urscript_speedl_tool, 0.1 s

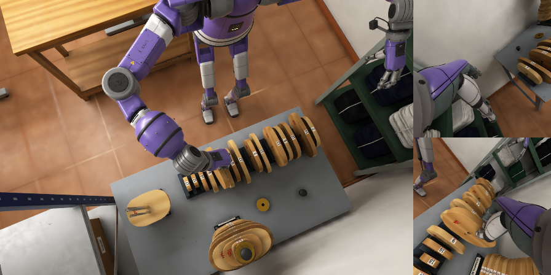R 41 949 122, 6 96 -26, 89 7 45, 4, tips 15 33 124, 15 61 125, 7 44 64, -10 41 57. L 609 864 452, 0 100 0, -28 0 96, 96, tips 15 12 123, 21 -106 124, 4 -106 125, -13 -107 122. Base. Camera 1187, 0 97 23, 100 0 0

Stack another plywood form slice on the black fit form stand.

speedl(in_tool([-0.009, -0.029, -0.067, 0.32, -0.11, -0.63]), a=5) # right
rq_move(255) # right
set_thumb([0.000, 0.000, 0.000]) # right
set_index([0.000, 0.000, 0.000]) # right
set_middle([0.001, 0.011, -0.006]) # right
set_ring([0.000, 0.023, -0.015]) # right
speedl(in_tool([0.000, 0.000, 0.000, 0.00, 0.00, 0.00]), a=5) # left
rq_move(0) # left
set_thumb([0.000, 0.000, 0.000]) # left
set_index([0.000, 0.000, 0.000]) # left
set_middle([0.000, 0.000, 0.000]) # left
set_ring([0.000, 0.000, 0.000]) # left
set_base([0.000, 0.000, 0.00])
